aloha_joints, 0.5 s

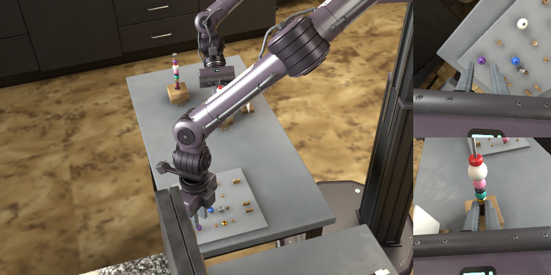R joints 40 15 -65 29 -61 32 -14, 457 -30 58, -9 86 -50, 99 10 0, 9. L joints 69 37 -123 47 -44 15 77, 521 407 55, 0 0 -100, -56 -83 0, 26. Torso joints 930. Base. Camera 450 1227 1067, 3 -74 -67, -100 0 -5
[1.205, 0.649, -2.139, 0.823, -0.765, 0.259, 1.351, 0.23, 0.698, 0.256, -1.129, 0.502, -1.071, 0.564, -0.252, 0.08, 0.930, 0.000, 0.000, 0.000]

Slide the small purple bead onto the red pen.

[1.120, 0.560, -2.141, 0.657, -0.726, 0.318, 1.337, 0.23, 0.698, 0.256, -1.129, 0.503, -1.071, 0.563, -0.251, 0.00, 0.930, 0.000, 0.000, 0.000]
